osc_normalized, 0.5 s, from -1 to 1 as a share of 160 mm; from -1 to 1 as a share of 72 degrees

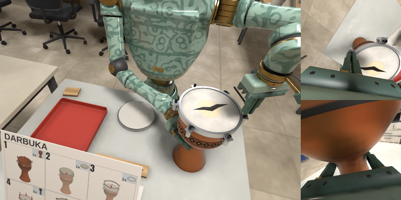R 482 224 129, 63 77 -11, 77 -64 -1, 82. L 477 326 336, -1 0 -100, 43 -90 -1, 4. Base. Camera 894 113 732, -68 -13 -72, -24 97 5

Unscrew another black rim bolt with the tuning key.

[0.000, 0.000, 0.000, 0.000, 0.000, 0.000, -0.31, 0.016, -0.012, 0.000, 0.005, -0.004, 0.617, 0.19, 0.000, 0.000, 0.000]
